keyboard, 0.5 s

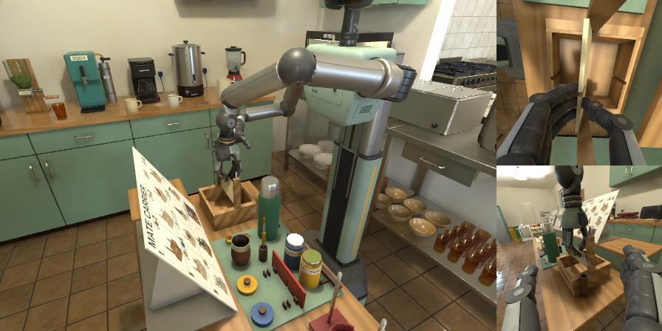R -74 494 1083, -8 3 -100, -100 1 8, 126, tips 0 -75 145, 23 74 147, 0 74 147, -23 74 147. L -79 544 893, -1 100 -2, -90 -2 -43, 0, tips 0 10 144, 23 -7 146, 0 -7 146, -23 -7 146. Base. Camera 682, 0 48 88, 100 0 0

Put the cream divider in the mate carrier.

L> a9 f4 s5 i3 l8 x1 thumb 0 1 1
